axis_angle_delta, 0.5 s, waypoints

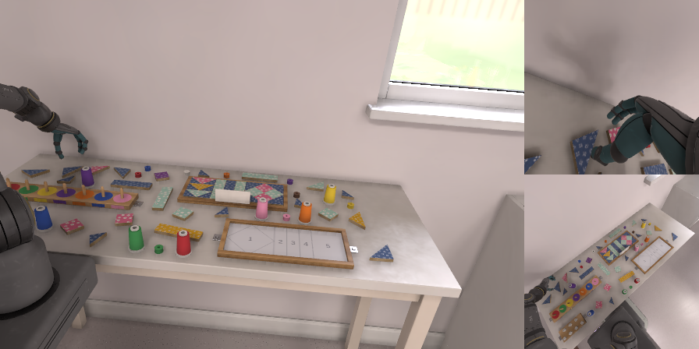R 580 159 64, -1 0 -100, 83 -56 -1, 49, tips 13 9 104, 20 71 105, 5 70 105. Base. Camera -437 -468 567, 89 1 -46, 5 -100 7

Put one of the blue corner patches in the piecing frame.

position: -0.4 0.5 0.0; rotation: 0.00 0.00 1.00 34.7; gripper: 4.6; thumb: 0.0 0.2 0.0; index: 0.0 -0.1 0.0; middle: 0.0 -0.2 0.0
base: 0.0 0.0 0.0
